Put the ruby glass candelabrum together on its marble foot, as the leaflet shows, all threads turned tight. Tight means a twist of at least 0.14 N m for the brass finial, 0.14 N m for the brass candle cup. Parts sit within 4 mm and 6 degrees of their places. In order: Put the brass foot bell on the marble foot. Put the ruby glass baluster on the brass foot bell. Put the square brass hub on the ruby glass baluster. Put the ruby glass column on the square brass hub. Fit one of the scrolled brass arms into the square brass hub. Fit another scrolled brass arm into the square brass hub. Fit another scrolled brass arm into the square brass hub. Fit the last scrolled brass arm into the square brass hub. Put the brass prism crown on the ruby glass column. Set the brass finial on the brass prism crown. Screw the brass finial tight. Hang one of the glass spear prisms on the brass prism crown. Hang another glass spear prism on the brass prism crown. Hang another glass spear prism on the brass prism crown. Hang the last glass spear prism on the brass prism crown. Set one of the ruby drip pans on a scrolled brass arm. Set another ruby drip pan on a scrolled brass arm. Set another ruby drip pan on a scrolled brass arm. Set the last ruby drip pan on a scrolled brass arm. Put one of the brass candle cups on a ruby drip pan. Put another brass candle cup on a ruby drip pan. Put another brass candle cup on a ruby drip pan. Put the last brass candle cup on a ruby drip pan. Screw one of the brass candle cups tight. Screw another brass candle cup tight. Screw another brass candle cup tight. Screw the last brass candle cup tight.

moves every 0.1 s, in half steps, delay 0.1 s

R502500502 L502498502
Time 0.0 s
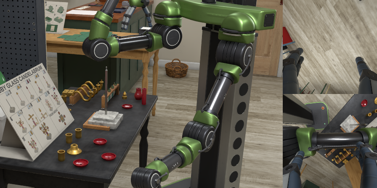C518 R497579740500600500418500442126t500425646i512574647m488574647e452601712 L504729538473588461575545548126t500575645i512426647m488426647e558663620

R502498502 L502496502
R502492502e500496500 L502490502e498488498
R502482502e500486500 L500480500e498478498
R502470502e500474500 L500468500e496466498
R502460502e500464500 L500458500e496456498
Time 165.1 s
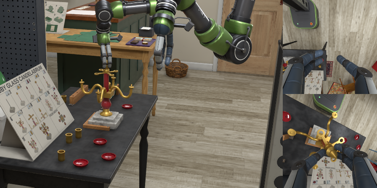C518 R463618703512595472524470408021t500481645i512519647m488519647e545540713 L514576554499600503470503405034t500526646i512475646m488475647e578573605

R505498503500506500500
R505498503500528502500t500507498i500492498m500493498
R507496503502556502500t500505499
R509496502502592502500
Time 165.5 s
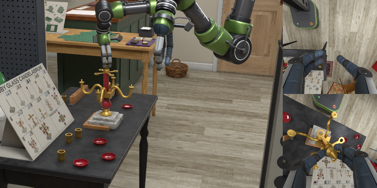C518 R463618703510595471517470406018t500483643i512518646m488518646e545541713 L514576554499600503470503405034t500526646i512475646m488475647e578573605

R511496502504620501500t500505499
R510498500505640503500
R510498500507646503500
R510498498507648503500
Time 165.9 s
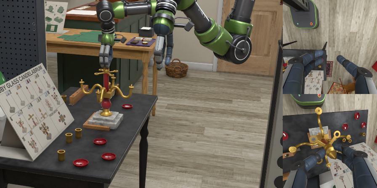C518 R464618703489596474456472415017t500482644i512517646m488517645e547543713 L514576554499600503470503405034t500526646i512475646m488475647e578573605

R509498496504648501500t500506498
R507498494504648501500
R505498495504648501500
R503498493504648501500
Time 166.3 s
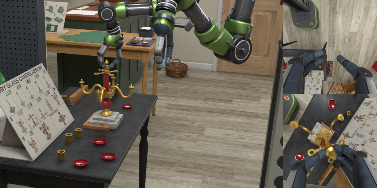C518 R465618702473596494407472475017t500482644i512516646m488516645e548544713 L514576554499600503470503405034t500526646i512475646m488475647e578573605

R501498494505648503500
R499498494505648503500
R497498495505648503500
R495498497503648503500
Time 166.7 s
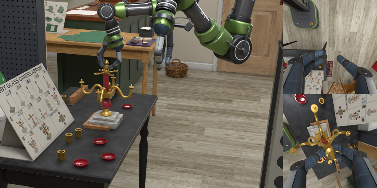C518 R464618702477595520419470551017t500482644i512516645m488516645e547542712 L514576554499600503470503405034t500526646i512475646m488475647e578573605

R493498497503648503500
R494498499503648505500
R492498502505648505500
R493498504505650505500
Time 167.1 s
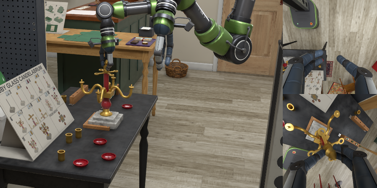C518 R464618701500594534484467593017t500482644i512516645m488516645e545540712 L514576554499600503470503405034t500526646i512475646m488475647e578573605

R493498506505650505500
R493498508505648505500
R494498509507644505500t500508497i500496498m500497499
R496498509505628505500
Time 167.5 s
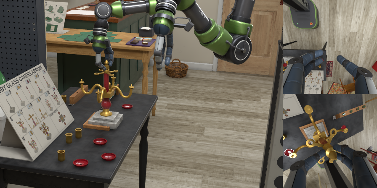C518 R463618701525593526559464572017t500482644i512516646m488516645e543537712 L514576554499600503470503405034t500526646i512475646m488475647e578573605

R496498509505604505500
R499498506503568505500
R501498506i500494499m500494499
hold
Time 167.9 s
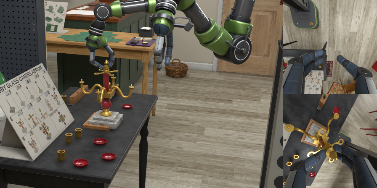C518 R463618702534593511589464529017t500483643i512516645m488518646e543538712 L514576554499600503470503405034t500526646i512475646m488475647e578573605

hold
hold
R503498503502502500500t500504499i500496498m500495498
R503498503500498500500t500501500i500499500m500498500
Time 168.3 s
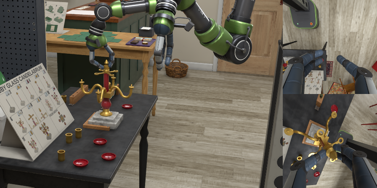C518 R463618702534593511590464526016t500483643i512516646m488517646e543538712 L514576554499600503470503405034t500526646i512475646m488475647e578573605

R502498502500474500500t500499500i500501500m500501500
R504498499498442498500t500498500i500502500m500502500
R508498498498404498500t500497500i500503500m500503500
R508498498495376497500t500496500i500504500m500504500
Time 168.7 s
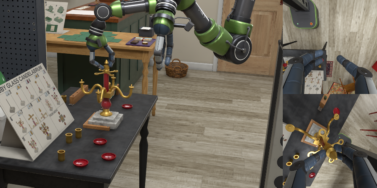C518 R463618702531593518580464548021t500481644i512518646m488520647e543537712 L514576554499600503470503405034t500526646i512475646m488475647e578573605

R509500496493360497500t500493501i500507500m500506500
R511500496493354497500t500492502m500505500
R514498497491352498500t500493502m500503500
R512496499491352498500t500498501
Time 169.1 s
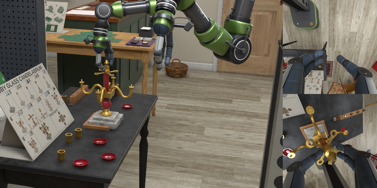C518 R463618701511594534519465592035t500473645i512524646m488525647e545540712 L514576554499600503470503405034t500526646i512475646m488475647e578573605

R511496502493354495500t500501500
R511498504493354495500
R509498504495354495500
R510498506493354495500
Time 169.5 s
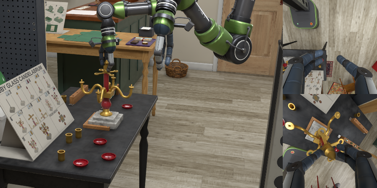C518 R464618702485595528444469576034t500473645i512525646m488525647e547542712 L514576554499600503470503405034t500526646i512475646m488475647e578573605

R508498507493354497500
R508498509493354495500
R506498509495352497500
R504496509495352497500
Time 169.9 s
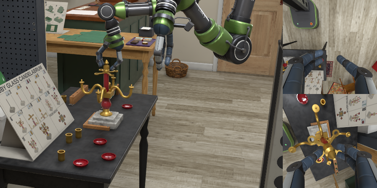C518 R464618702472596505405472510034t500473645i512525646m488525647e548544713 L514576554499600503470503405034t500526646i512475646m488475647e578573605

R502498508495352497500
R502498508495354495500
R499498506495354495500
R499498506495352497500
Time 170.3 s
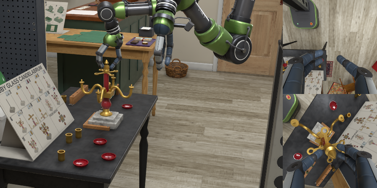C518 R464618703480596480428472437034t500473645i512525646m488525647e547543714 L514576554499600503470503405034t500526646i512475646m488475647e578573605

R499498504495352497500
R497498505496356499500
R497498505498372498500
R499498504498396498500
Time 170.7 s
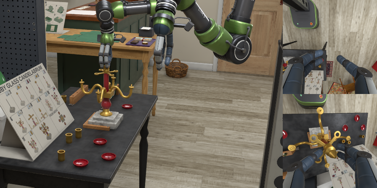C518 R463618703503595470496470405034t500473645i512525646m488525647e545541714 L514576554499600503470503405034t500526646i512475646m488475647e578573605

R500498502498434500500
R502498502498466500500
hold
hold
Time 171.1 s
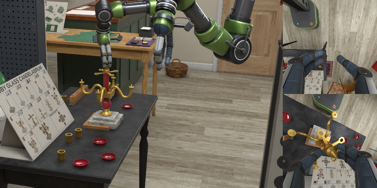C518 R463618703513595471524469408034t500473645i512525646m488525647e545540714 L514576554499600503470503405034t500526646i512475646m488475647e578573605

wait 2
Rt500508500i500492500m500492500
Rt500511500i500489500m500488500
Rt500503500i500499500m500498500
Rt500502499i500498499m500498499
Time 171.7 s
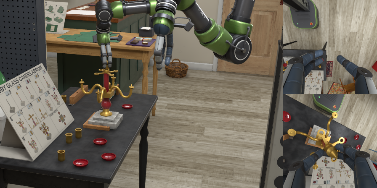C518 R463618703512595471524469408021t500481645i512520647m488518647e545540714 L514576554499600503470503405034t500526646i512475646m488475647e578573605

Rt500504498i500496498m500497498
Rt500508497i500493498m500493498
Ri500493498m500494498
Rt500507498i500491498m500492498
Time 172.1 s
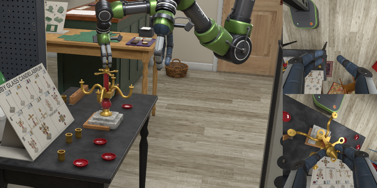C518 R463618703512595471524469408017t500484644i512519646m488518646e545540714 L514576554499600503470503405034t500526646i512475646m488475647e578573605

R505498503502516500500
R507498503502540502500
R509498502502576502500
R511498502505608503500
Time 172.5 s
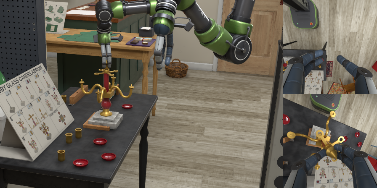C518 R463618703507595470507470405016t500484644i512518646m488517646e545541714 L514576554499600503470503405034t500526646i512475646m488475647e578573605

R510498500505632503500
R510498500507642503500
R510498498506646501500
R507498496504646501500
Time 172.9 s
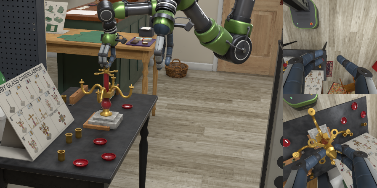C518 R464618703483596478439472426016t500483644i512518646m488516646e547543713 L514576554499600503470503405034t500526646i512475646m488475647e578573605

R507498494504648501500
R505498495505648503500
R503498493505648503500
R501498494505648503500
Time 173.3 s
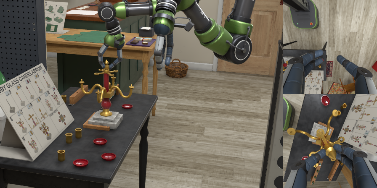C518 R465618702472596501404472495016t500483644i512517646m488515646e548544713 L514576554499600503470503405034t500526646i512475646m488475647e578573605

R499498494504648501500t500509497i500495499m500496499
R497498495505648503500
R495498497503648503500
R493500497503648505500
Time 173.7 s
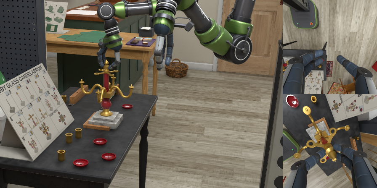C518 R464618701482595526432469567016t500482644i512517646m488515646e546542712 L514576554499600503470503405034t500526646i512475646m488475647e578573605

R492500500503648505500
R492500502505648505500
R491498504505648505500
R491500506505648505500
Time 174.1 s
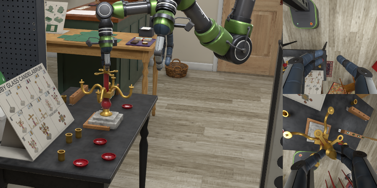C518 R464618701507594534504465594016t500483644i512517646m488516646e544539711 L514576554499600503470503405034t500526646i512475646m488475647e578573605

R491500508505648505500
R494500509506648507500
R494498511506636507500
R496498511505618505500
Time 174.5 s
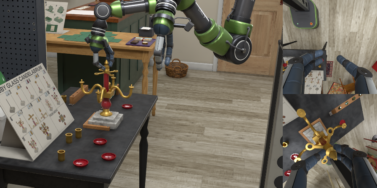C518 R463618701530593521572464559016t500483644i512517646m488516646e543537712 L514576554499600503470503405034t500526646i512475646m488475647e578573605

R498498511505586505500
R500498508503550503500
Rt500508497i500494497m500494497
hold
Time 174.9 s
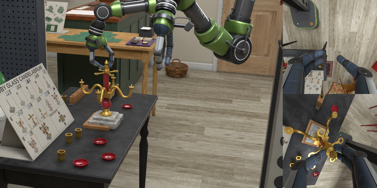C518 R463618701534593510589464527016t500484644i512517647m488517646e543537712 L514576554499600503470503405034t500526646i512475646m488475647e578573605

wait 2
Rt500505498i500495498m500495498
R503498505500496500500t500502500i500498500m500498500
R503498503500474500500t500499500i500501500m500501500
R505498503500442500500t500498500i500502500m500502500
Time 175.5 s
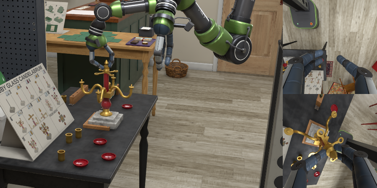C518 R463618701534593510589464527017t500483644i512518646m488517646e543537712 L514576554499600503470503405034t500526646i512475646m488475647e578573605

R506498501498404498500t500497500i500503500m500503500
R508498498495376497500t500496500i500505500m500504500
R509498496493360497500t500493500i500505500m500507500
R511498496493354497500t500493501i500504500m500505500
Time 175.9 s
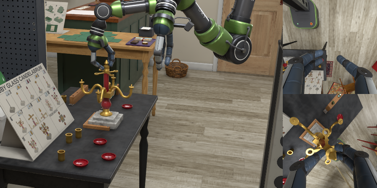C518 R463618702526593526563464569025t500479644i512521646m488521646e543538712 L514576554499600503470503405034t500526646i512475646m488475647e578573605

R512498497491352498500t500494501i500503500
R512498499493352497500t500498501
R511498502493354495500
R511500504493354495500
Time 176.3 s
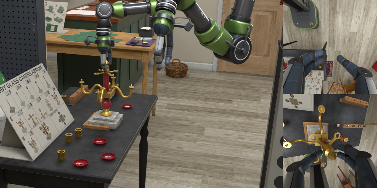C518 R464618701500594534490466594035t500473645i512525646m488525646e546541712 L514576554499600503470503405034t500526646i512475646m488475647e578573605

R507496505493354495500
R510498506493354495500
R508496507493354497500
R508498509493354495500
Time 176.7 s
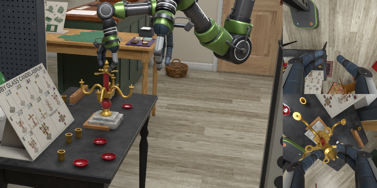C518 R464618702478595521423470556034t500473645i512525646m488525646e547543713 L514576554499600503470503405034t500526646i512475646m488475647e578573605

R506498509495352495500
R504498509495352497500
R504498507495352497500
R502498508495354497500
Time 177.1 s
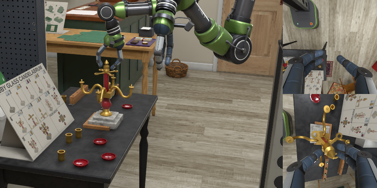C518 R464618703472596495406472480034t500473645i512525646m488525646e548544713 L514576554499600503470503405034t500526646i512475646m488475647e578573605

R499498506495354497500
R499498506495354497500
R499498504495352497500
R499498504495356497500
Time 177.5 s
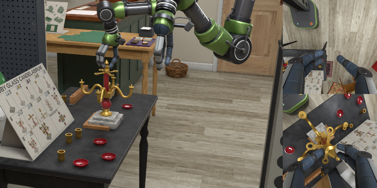C518 R464618703488596474451471418034t500473645i512525646m488525646e546542714 L514576554499600503470503405034t500526646i512475646m488475647e578573605

R497498505498372498500
R499498504498396498500
R500498502498434500500
R502498502500466500500
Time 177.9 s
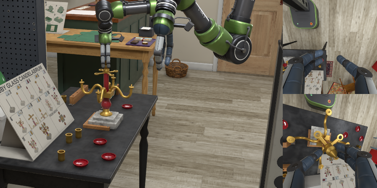C518 R463618703510595471515470406034t500473645i512525646m488525646e545540714 L514576554499600503470503405034t500526646i512475646m488475647e578573605

hold
hold
hold
hold
hold
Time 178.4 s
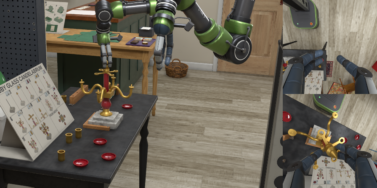C518 R463618703512595472524470408034t500473645i512525646m488525646e545540713 L514576554499600503470503405034t500526646i512475646m488475647e578573605

hold
R502498502
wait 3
Rt500504500i500497500m500496500
Rt500512500i500489500m500489500
Ri500489500
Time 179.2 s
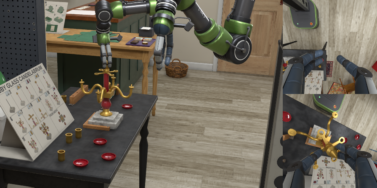C518 R463618703512595472524470408031t500475645i512524646m488523646e544540713 L514576554499600503470503405034t500526646i512475646m488475647e578573605

Rt500503499i500498500m500498500
Rt500502498i500497498m500499499
Rt500504497i500495498m500497498
R503498503500504500500i500495498
R505498503500526500500t500507498i500492498m500494498
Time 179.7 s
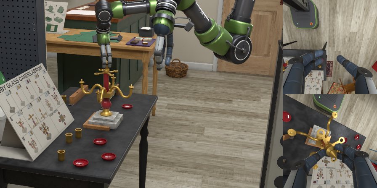C518 R463618703512595472524470408018t500483644i512520646m488518646e544540713 L514576554499600503470503405034t500526646i512475646m488475647e578573605

R507498503500556502500t500507498i500491498m500493498
R509498502503594503500
R510498500505622503500
R512498499507638503500i500491497
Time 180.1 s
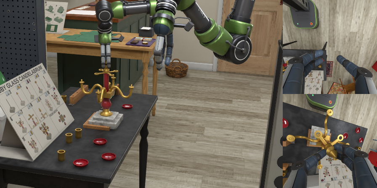C518 R463618703501595470492470405016t500484644i512519646m488516646e546542714 L514576554499600503470503405034t500526646i512475646m488475647e578573605

R510498498506646501500
R509498496506648501500t500508497
R507498494504648501500
R507498492505648503500
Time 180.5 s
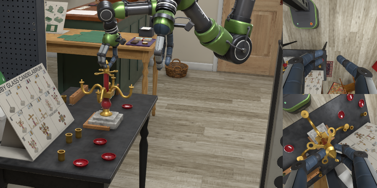C518 R464618703479596482425473440016t500483644i512518646m488515646e547543713 L514576554499600503470503405034t500526646i512475646m488475647e578573605

R505498493505648503500i500494498m500497499
R503498493505648503500
R500498492504648501500
R496498493505648503500
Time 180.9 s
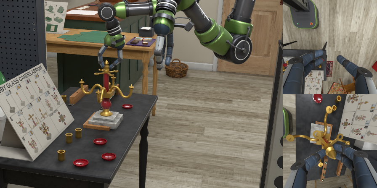C518 R465618702472596508405471514016t500482644i512517646m488515646e547543712 L514576554499600503470503405034t500526646i512475646m488475647e578573605

R494498493503648503500
R493498495503648503500
R491498498503648505500
R490498500505648505500
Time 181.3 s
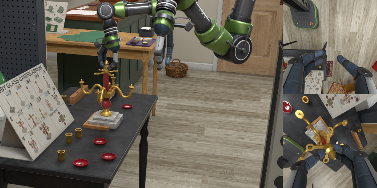C518 R464618701487595529447469579016t500482644i512517646m488515646e545541712 L514576554499600503470503405034t500526646i512475646m488475647e578573604

R490500500505648505500
R491500504505648505500
R491498506505648505500
R491498508506648507500
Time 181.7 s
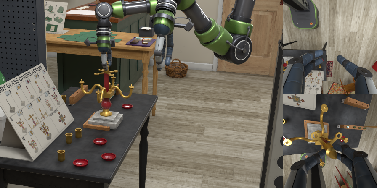C518 R464618701514593533523465591016t500483644i512517646m488515646e543538711 L514576554499600503470503405034t500526646i512475646m488475647e578573605

R492498510506646507500
R494498509506628507500
R496498511505606505500
R500498508503568503500i500495499m500493498
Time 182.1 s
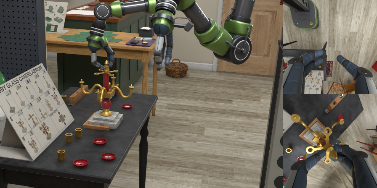C518 R462618701532593517581464546017t500483644i512517646m488518646e542537712 L514576554499600503470503405034t500526646i512475646m488475647e578573605

hold
Rt500504499i500500501m500492497
Rt500504499m500490497
Rt500506498i500499499m500489496
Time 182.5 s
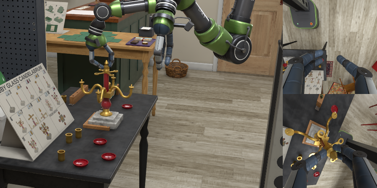C518 R462618702534593511589464527016t500484644i512516646m488519647e542537712 L514576554499600503470503405034t500526646i512475646m488475647e578573605

R504500501t500507498i500497499
Rt500503499i500498499m500494498
R504500501500504500500t500499500i500500501m500500501
R504500501499490504500t500498500i500502500m500502500
R506500501493464514500t500497500i500503500m500503500
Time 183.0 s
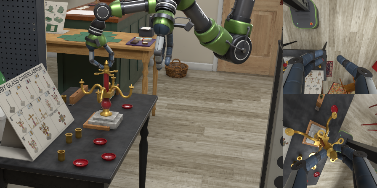C518 R462618702534593511590464526017t500484644i512516646m488520647e542537712 L514576554499600503470503405034t500526646i512475646m488475647e578573605

R510500500484430522500t500496500i500504500m500504499
R513500501474400530500t500494501i500507501m500505500
R511498504468390531500t500494501i500507501m500504500
R509498504465398528500t500495501i500505500m500502500
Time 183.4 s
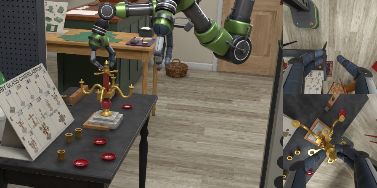C518 R463618702518598512575478562027t500479644i512522646m488524647e553549716 L514576554499600503470503405034t500526646i512475646m488475647e578573605

R505498503472424520500t500496501i500502500
R502498502482456512500
hold
hold
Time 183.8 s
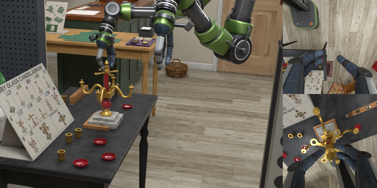C518 R463618702504600503545496589034t500474645i512525646m488525647e555552720 L514576554499600503470503405034t500526646i512475646m488475647e578573604

hold
hold
R505498503t500504500i500496500m500495500
R505498505t500511500i500488500m500488500
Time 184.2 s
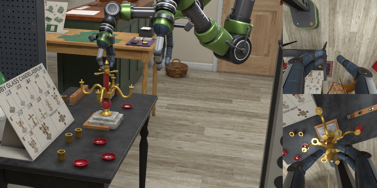C518 R463618702504600502544497590034t500474645i512525646m488525647e555552720 L514576554499600503470503405034t500526646i512475646m488475647e578573605

Rt500506498i500496499m500495498
Rt500502500i500498500m500497500
Rt500501500i500498500m500498500
Rt500510497i500492498m500492498
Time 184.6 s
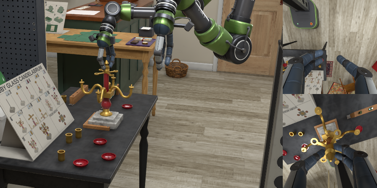C518 R463618702504600502544497590022t500480645i512519646m488519646e555552720 L514576554499600503470503405034t500526646i512475646m488475647e578573605

Rt500517494i500487496m500486496
Rt500519492i500487495m500485494
Rt500519492i500489496m500485494
R504496501500504500500t500520491i500488495m500484493
R504496501500522500500t500521490i500486495m500482493
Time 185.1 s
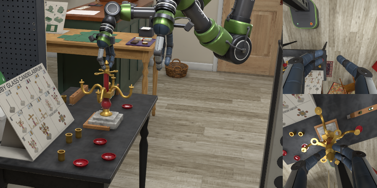C518 R463618702504600502544496590015t500483645i512514645m488516646e555552720 L514576554499600503470503405034t500526646i512475646m488475647e578573605

R504496501502548500500t500522489i500486494m500481492
R503496503504580501500
R503496503505600503500t500521490
R503496503503602503500
